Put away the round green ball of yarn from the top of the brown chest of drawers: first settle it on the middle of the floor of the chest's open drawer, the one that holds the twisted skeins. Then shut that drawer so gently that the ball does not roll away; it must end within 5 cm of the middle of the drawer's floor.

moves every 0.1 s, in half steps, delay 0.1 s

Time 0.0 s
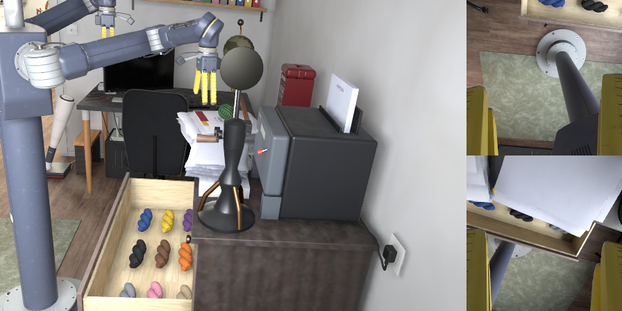C523 R482599595500600500528500404110e430561660 L376582683500600500528500404110e337538759

hold
R488510500502498500500
R470524499504496500500
R450542497508490502500
R432558497512486502500
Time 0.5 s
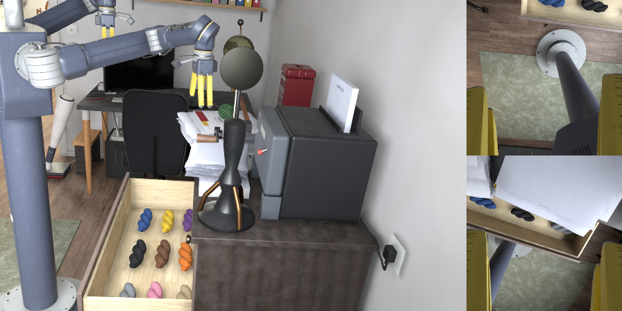C523 R478603595500600502530502405110e429562662 L376582683500600500528500404110e337538759

R424570498514484500500
R422576498514484500500
R424580498514482500500
R430582497514480498500
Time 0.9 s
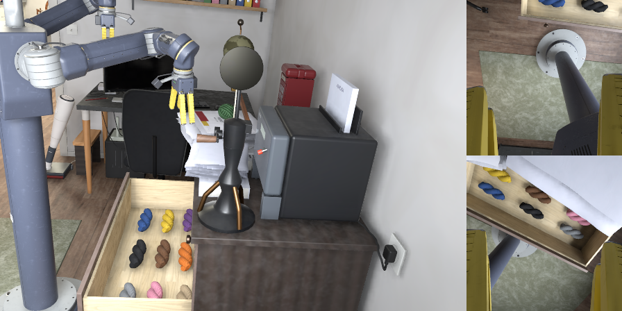C523 R461619594500599513542512410110e426565665 L376582683500600500528500404110e337538759

R436588497514478494500
R442594499516478492500e518526488
R452598499516476490500
R464600501514474488500
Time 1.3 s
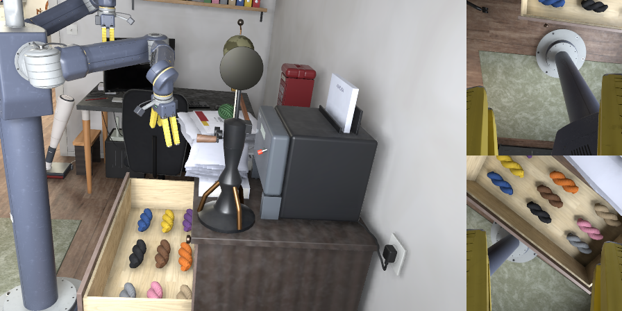C523 R449636594502597523555518419110e428570664 L376582683500600500528500404110e337538759

R476604502514474484500
R488606504514474480500
R498606506512474480500
R502606508510476478476
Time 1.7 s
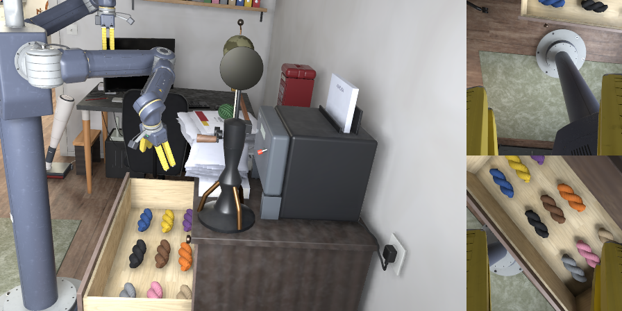C523 R443662595509593536574518436110e435583658 L376582683500600500528500404110e337538759

R504606512506480478500
R504608514504482480500e484596496
R506608518502484482500e472598503
R508606520500486482500
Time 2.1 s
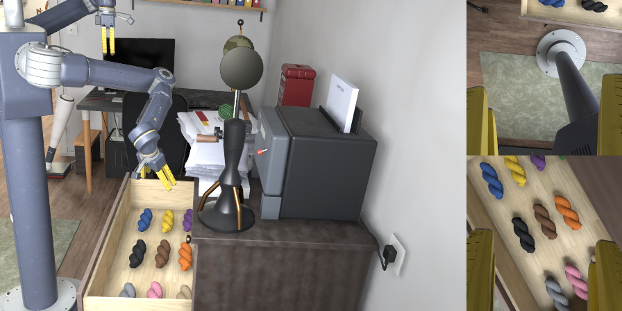C523 R444686598516589542586508449095e435603654 L376582683500600500528500404110e337538759

R508606524498488482500
R511606526496488484500
R513606528494490486500e432584515
R515606530492492486500e436568513
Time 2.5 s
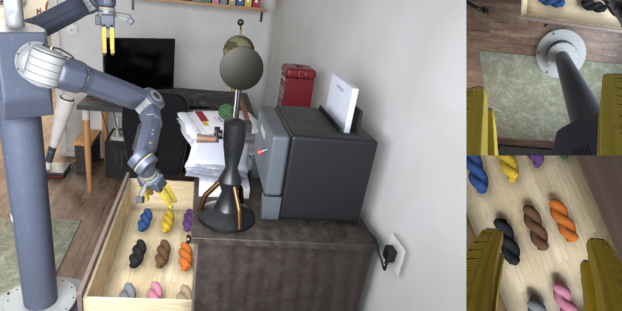C523 R446707602522588543590499457086e423626657 L376582683500600500528500404110e337538759

R521604530490490486500e440558511
R525602530488490486500e448550507
R535600527484488484500e458540503
R543598525480486484500e464536499
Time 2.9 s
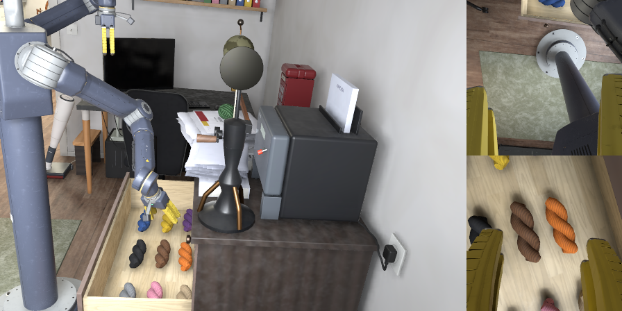C523 R450733609528588538593485466086e411639658 L376582683500600500528500404110e337538759

R548590523478484484500e472532495
R550580521476482486500e480528490
R554572517474482487500e488524488
R558568513472482487500
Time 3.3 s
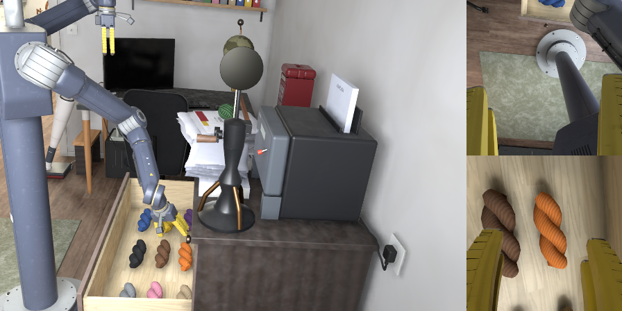C523 R461753613532590528594472482086e406647656 L376582683500600500528500404110e337538759

R554554511476484488500
R542538509482488492500
R528520505488492494500
R514506504
